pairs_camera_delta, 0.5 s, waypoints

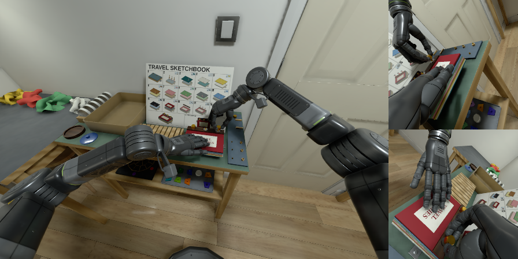R 105 -13 550, -3 73 68, -100 -3 -1, 11, tips 15 32 124, 24 59 125, 6 59 125, -11 43 56, -22 42 51. L -25 117 498, 10 67 74, -77 52 -36, 30, tips 56 -104 75, 27 -143 97, 4 -153 102, -18 -145 98, -40 -123 85. Base. Head 4 33. Camera 1257, -1 -73 -68

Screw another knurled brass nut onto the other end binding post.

R: position x=+0 y=+6 z=+6 rotation rx=-0.1 ry=-0.3 rz=+0.4 grip=-11 thumb thumb_x=+1 thumb_y=+10 thumb_z=-3 index index_x=-1 index_y=-6 index_z=-2 middle middle_x=+0 middle_y=-4 middle_z=-2 ring ring_x=+0 ring_y=+0 ring_z=+0 little little_x=+0 little_y=+0 little_z=+0 | L: position x=-3 y=+9 z=+6 rotation rx=-2.9 ry=-2.0 rz=+1.9 grip=-15 thumb thumb_x=+0 thumb_y=+0 thumb_z=+0 index index_x=+0 index_y=+0 index_z=+0 middle middle_x=-1 middle_y=+22 middle_z=+19 ring ring_x=+0 ring_y=+1 ring_z=+1 little little_x=+0 little_y=+1 little_z=+1 | base forward=+0 left=+0 turn_left=+0.0
